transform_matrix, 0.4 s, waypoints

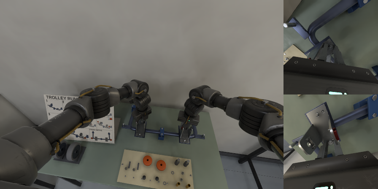R 577 -189 85, -1 0 -100, 18 98 0, 20. L 576 81 84, 0 0 -100, 67 -74 0, 20. Base. Camera 129 12 816, 68 10 -73, 15 -99 0
right matrix: -0.984 0.176 -0.010 0.577 0.176 0.984 0.001 -0.189 0.010 -0.001 -1.000 0.085; gripper: 0.020
left matrix: 0.740 0.673 0.002 0.576 0.673 -0.740 0.004 0.081 0.004 -0.001 -1.000 0.084; gripper: 0.020
base: 0.000 0.000 0.000

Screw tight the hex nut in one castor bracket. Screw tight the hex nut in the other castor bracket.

right matrix: -0.690 -0.724 -0.005 0.577 -0.724 0.690 -0.006 -0.189 0.007 0.000 -1.000 0.085
left matrix: -0.142 0.990 -0.001 0.576 0.990 0.142 0.004 0.080 0.005 -0.001 -1.000 0.084
